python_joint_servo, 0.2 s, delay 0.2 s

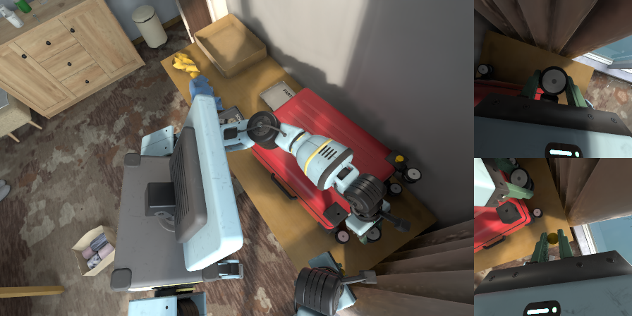R joints 127 46 -69 114 -93 96 50, 508 -185 315, 41 13 -90, 30 -95 0, 19. L joints 135 -2 -98 54 -70 70 -4, 628 -93 260, 22 -34 -92, -86 -52 -1, 47. Torso joints 398. Base. Camera 366 -186 1068, -11 45 -89, 98 -10 -17
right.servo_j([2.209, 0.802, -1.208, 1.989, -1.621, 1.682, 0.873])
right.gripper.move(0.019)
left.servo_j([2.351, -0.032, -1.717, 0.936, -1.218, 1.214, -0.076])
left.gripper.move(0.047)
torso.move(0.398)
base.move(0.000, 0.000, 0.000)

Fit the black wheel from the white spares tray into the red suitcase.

right.servo_j([2.206, 0.806, -1.207, 1.992, -1.622, 1.679, 0.873])
right.gripper.move(0.000)
left.servo_j([2.269, -0.039, -1.800, 0.999, -1.268, 1.081, -0.020])
left.gripper.move(0.037)
